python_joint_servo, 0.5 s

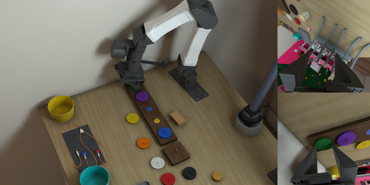R joints -26 -13 135 43 87 -11, 259 -394 34, 25 -6 -97, 25 97 1, 49. L joints -32 -19 122 56 49 -24, 302 336 143, 58 -41 -71, 14 90 -41, 75. Camera 939 675 1433, -36 -55 -75, -84 55 0
right.servo_j([-0.446, -0.223, 2.362, 0.749, 1.516, -0.186])
right.gripper.move(0.049)
left.servo_j([-0.561, -0.339, 2.134, 0.979, 0.857, -0.418])
left.gripper.move(0.075)

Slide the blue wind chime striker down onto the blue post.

right.servo_j([-0.446, -0.222, 2.348, 0.764, 1.513, -0.186])
right.gripper.move(0.062)
